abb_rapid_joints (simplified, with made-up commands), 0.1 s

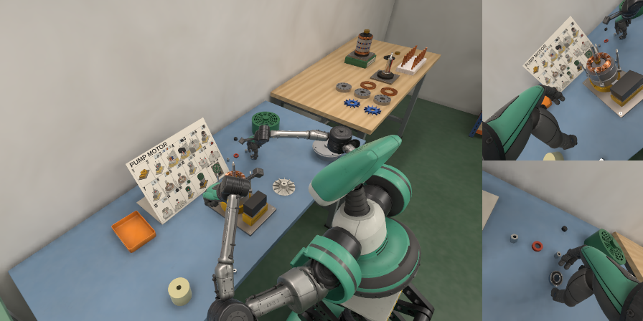R joints 110 36 -92 71 -123 75 -110, 735 -246 32, -1 -1 -100, 86 -50 0, 48, tips 15 16 124, 24 78 125, 6 79 125, -10 40 66, -21 39 60. L joints 128 73 -67 121 94 -94 40, 467 242 260, -1 -1 -100, -99 17 1, 75, tips 15 -2 124, 23 -92 125, 6 -91 125, -10 -41 66, -21 -39 59. Torso joints 110. Base. Camera -33 683 1056, 51 -55 -66, -75 -66 -3
T_ROB_R: MoveAbsJ [109.8,36.3,-92.3,71.4,-123.0,74.9,-109.9], v10, fine, tool0;
T_ROB_R: g_MoveTo 47.9;
T_ROB_R: Set_thumb [14.9,15.5,124.2];
T_ROB_R: Set_index [23.7,78.3,125.2];
T_ROB_R: Set_middle [5.9,78.6,125.1];
T_ROB_R: Set_ring [-9.7,39.8,65.8];
T_ROB_R: Set_little [-21.1,39.0,59.7];
T_ROB_L: MoveAbsJ [127.7,73.3,-67.0,121.5,93.6,-93.8,40.0], v10, fine, tool0;
T_ROB_L: g_MoveTo 74.7;
T_ROB_L: Set_thumb [15.0,-1.9,124.3];
T_ROB_L: Set_index [23.4,-91.7,125.5];
T_ROB_L: Set_middle [6.4,-91.4,125.0];
T_ROB_L: Set_ring [-10.2,-40.5,66.3];
T_ROB_L: Set_little [-21.1,-39.3,59.2];
Set_torso [110.3];
Set_base [0.0,0.0,0.0];

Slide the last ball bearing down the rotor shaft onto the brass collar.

T_ROB_R: MoveAbsJ [109.2,36.4,-92.5,71.6,-123.4,74.4,-109.4], v40, fine, tool0;
T_ROB_R: g_MoveTo 48.0;
T_ROB_R: Set_thumb [15.0,15.4,124.2];
T_ROB_R: Set_ring [-9.8,39.8,65.7];
T_ROB_R: Set_little [-20.9,38.9,59.8];
T_ROB_L: g_MoveTo 74.9;
T_ROB_L: Set_thumb [15.2,-1.2,124.2];
T_ROB_L: Set_index [23.4,-92.2,125.2];
T_ROB_L: Set_middle [6.5,-91.7,125.3];
T_ROB_L: Set_ring [-10.3,-40.7,65.6];
T_ROB_L: Set_little [-20.8,-39.3,59.2];
Set_base [-0.1,0.0,0.0];
